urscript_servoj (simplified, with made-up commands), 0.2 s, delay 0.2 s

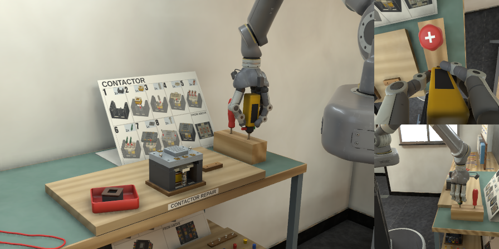R joints 50 52 -2 81 -12 55 63, 462 -504 990, 1 0 -100, -65 -76 0, 36, tips 0 -23 174, 30 16 175, 0 36 178, -30 16 176. Torso joints 913. Base. Camera 102 807 1321, 39 -88 -25, -91 -41 1
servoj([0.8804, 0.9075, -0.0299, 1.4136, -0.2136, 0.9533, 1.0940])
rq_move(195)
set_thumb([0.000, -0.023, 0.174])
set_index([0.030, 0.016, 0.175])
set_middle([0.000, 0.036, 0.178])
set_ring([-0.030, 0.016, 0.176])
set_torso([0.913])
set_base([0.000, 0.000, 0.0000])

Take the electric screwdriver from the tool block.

servoj([0.8818, 0.8920, -0.0306, 1.4195, -0.2144, 0.9627, 1.0884])
rq_move(221)
set_thumb([0.000, 0.003, 0.163])
set_index([0.030, 0.009, 0.173])
set_middle([0.000, 0.011, 0.171])
set_ring([-0.030, 0.009, 0.173])
set_base([0.000, 0.000, -0.0001])
